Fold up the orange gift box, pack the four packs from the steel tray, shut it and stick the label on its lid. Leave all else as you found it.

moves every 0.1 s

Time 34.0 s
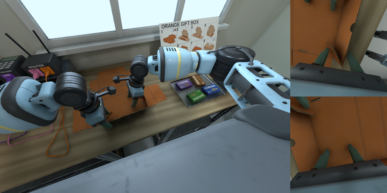C553 R479611326475596491463499593060e569549322 L457604294514599503538497408059e382556257 E482553

L499500501500500500460
L499500501500500500460
L499501501500500500490
L499501501499500500486
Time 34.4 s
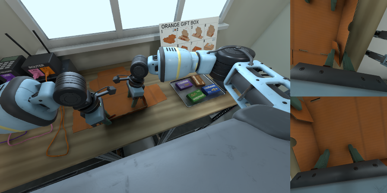C553 R479611326475596491463499593060e569549322 L457603294514599503538497408028e382556257 E482553

hold
hold
L500502499
hold
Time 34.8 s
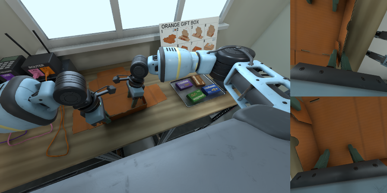C553 R479611325474596491463499593060e569549322 L457603295514599503539498408013e382555257 E482553

hold
L492502496
L483502494498501499510
L475502492498501499503
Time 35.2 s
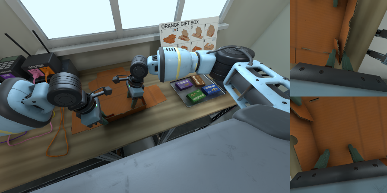C553 R479611325474596490463499593061e569549322 L452603293514599503538497408022e379555254 E482553

L471501494499500500500
L466501499499495501500
L462502505498487501500
L465503516498474502500e491493488
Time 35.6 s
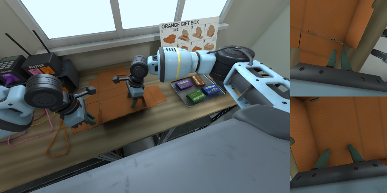C553 R479611325474596490463499593061e569549322 L438604294513599503551496414016e372555244 E482553

Re499500500 L470503527497463503500
L474502532496458503500
L475502532497458504500
L474503532497457504500
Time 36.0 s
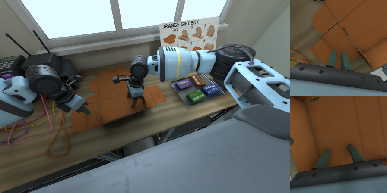C553 R479611325474596490463499593061e569549322 L428605305506600504588496452016e373553246 E482553

L474502532497457504500
L474503531497457504500
L475503530497459504500
L478506525497466503500
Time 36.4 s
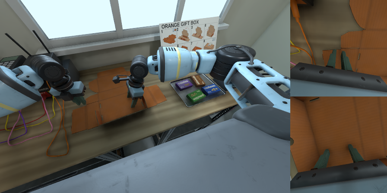C553 R479611325474596490463499593061e569549322 L415606319498600500598502520016e377554252 E482553

L482509520498474502500e509499511
L488513512499485501500
L494513505
L498514501
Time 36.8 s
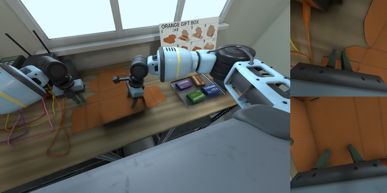C553 R479611325474596490463499593061e569549322 L411611323497600498592503538016e380555255 E482553

L499510501
L499506501
hold
hold
L505502500
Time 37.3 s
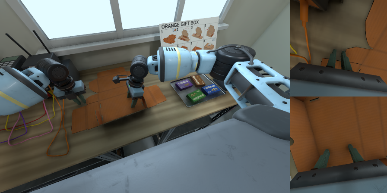C553 R479611325474596490463499593061e569549322 L411612324497600499592503538016e380556255 E482553

L509501500
L508501500500501500500
hold
L507501500
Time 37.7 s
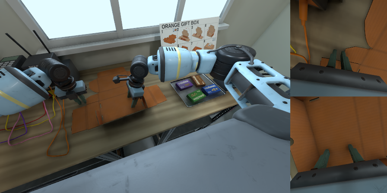C553 R479611325474596490463499593061e569549322 L412612324496600499592504539014e381556255 E482553

hold
hold
L506499499
L505496499
L505492500
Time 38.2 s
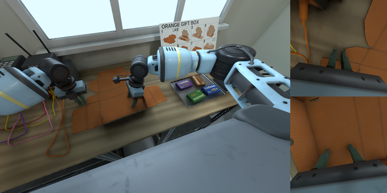C553 R479611325474596490463499593061e569548322 L412612323496600499592504538015e381555255 E482553

L505490501
L507487501
L509485502
L513483503
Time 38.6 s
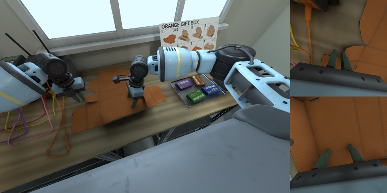C553 R479611325474596490462499593061e569549322 L413606324496600499592504538015e381553256 E482553

L516484505
L520485507
L524488508
L527493509
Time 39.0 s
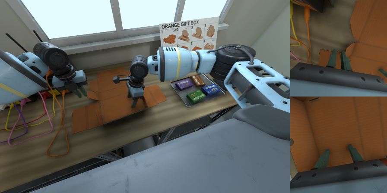C553 R479611326474596491463499593061e569549322 L418599326496600499592504539015e384550260 E482553

L527497511e516494516
L525500511e517496516
L524504510
L521510510
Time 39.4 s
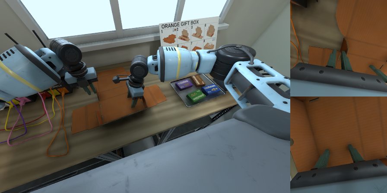C553 R479611325474596490462499593061e569548322 L431598330497600499593503538016e391549266 E482553

L519514509
L515516507
L512517506
L508517504
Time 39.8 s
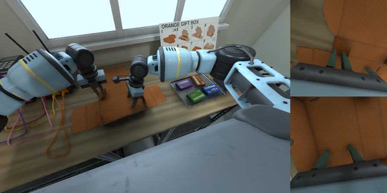C553 R479611325474596490462499593061e569549322 L438604333497600499593503538016e397553270 E482553

L505517503
L502514502
L500509501
L500505501
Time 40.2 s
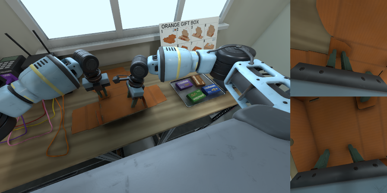C553 R479611325474596490462499593061e569548322 L439609334497600499593503538016e398555270 E482553

hold
hold
L493500498499500500540
L487494496499500500540
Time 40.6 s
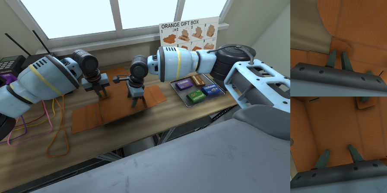C553 R479611325474596490462499593061e569549322 L439609333497600499593503537019e398555270 E482553

L486480496500500500540
L491465499500501500527e492481497
L493462501500508499500e495477500
L494467502499518498500
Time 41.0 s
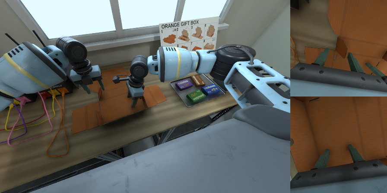C553 R479611325474596490462499593061e569549322 L434597332498600499594503533060e394549269 E482553

L494481502498531496500
L494491504497541494500
L494498505497546493500
L495500505497547493500
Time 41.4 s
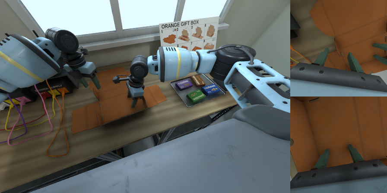C553 R479611325474596490462499593061e569549322 L431591334505600494595494470060e394547269 E482553

L495501504497548493500e507497505
L495500504498548493500e508495506
L494500504498547493500e510496507
L495500504498544494500
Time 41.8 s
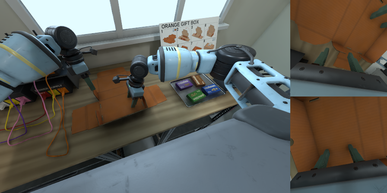C553 R479611325474596490462499593061e569548322 L429591335508598485552483416060e398545271 E482553

L496501503499528496500
hold
L499501501500502500500
hold
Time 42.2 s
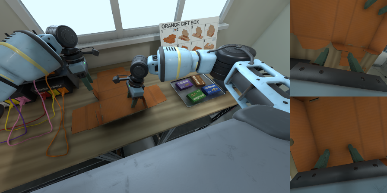C553 R479611325474596490462499593061e569548322 L429591335508598483536481409060e400545273 E482553

hold
L504507492500499500540
L507515484500499500540
L505521488499500500534
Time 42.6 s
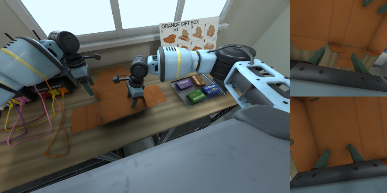C553 R479611325474596490462499593061e569548322 L431595331507598483537481409090e397547271 E482553

L502523496
L500522501500500500500
L500517500
L502511495
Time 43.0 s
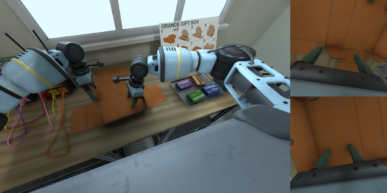C553 R479611325474596490462499593061e569548322 L431603330507598483537481409102e397552270 E482553

L504504489
L504496489
L503490492
L504487492e495491498
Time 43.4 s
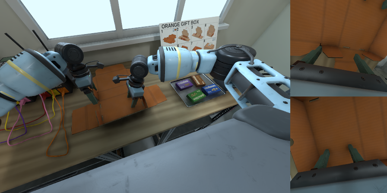C553 R479611325474596490462499593061e569548322 L433601326507598483537482409103e394552268 E482553

L504487491
L505489489
L506491487
L506493486
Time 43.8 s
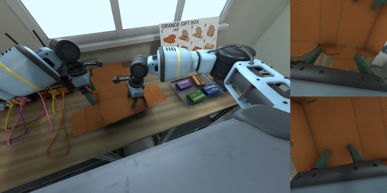C553 R479611325474596490462499592060e569548322 L435596321507599484538483409103e391550266 E482553

L506494485
L507496484
L507498484
L508501483
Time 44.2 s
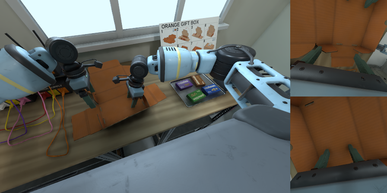C553 R479611325474596490462499592060e569549322 L437593316506599485538484409103e388549264 E482553

L508503482
L508507481499501500500
L508511480502501501500
L507515482505500502500
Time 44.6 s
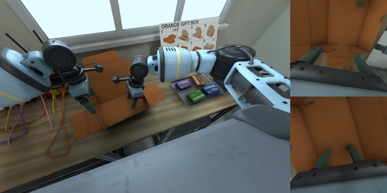C553 R479611325474596490462499592060e569549322 L439592310504599491538490408103e384550261 E482553

L505517487506500503500
L503515492
L502513496497500499500
hold
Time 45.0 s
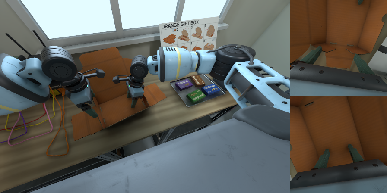C553 R479611325474596490462499592060e569549322 L441594307500600501538501408103e382550259 E482553

hold
L505516491496495499460
L509520486498490499460e499507498
L507522489497492499460
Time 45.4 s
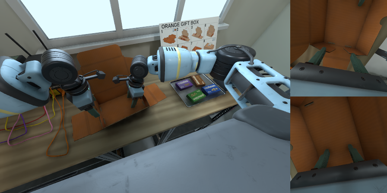C553 R479611325474596490462499592060e569549322 L442594305500600503545502411078e382550258 E482553

L503523495497497500462
hold
hold
hold
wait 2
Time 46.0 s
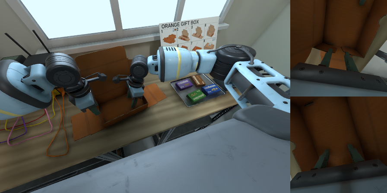C553 R479611325474596490462499592060e569549322 L443597304500600502547501412039e382551258 E482553

L501511497498500500489
L501511496
L500511498
L500512499
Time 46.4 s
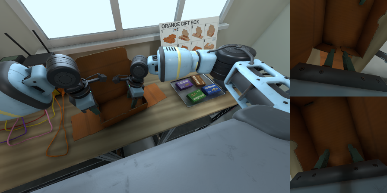C553 R479611325474596490462499592060e569548322 L443598304500600501547501412027e382552258 E482553

hold
hold
R505493504499501499460
R509477505499502499460 L500511499
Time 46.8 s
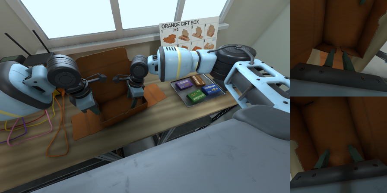C553 R480610325475596490462500592052e570548322 L443598304500600501547501412026e382552258 E482553

R512464507499507499460
R516463506498512498463e516477498
R519468508498520496500
R521474508497528495500
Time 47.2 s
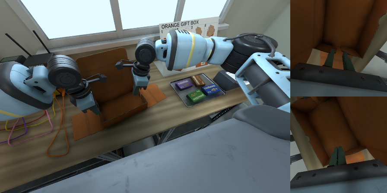C553 R487595328476597493480502598000e576540321 L443598304500600501548501412026e382552258 E482553

R522479509496531494500
R524480511496532494500
R527487514497531493500e516485495
R532494518497531493500e518487494
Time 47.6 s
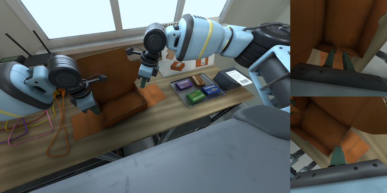C553 R496587331480598497521507598000e583533319 L443598304500600501548501412026e382552258 E482553

R536502523497531493500
R539508526497531492500
R540511528498531492500
R539513527498530492500
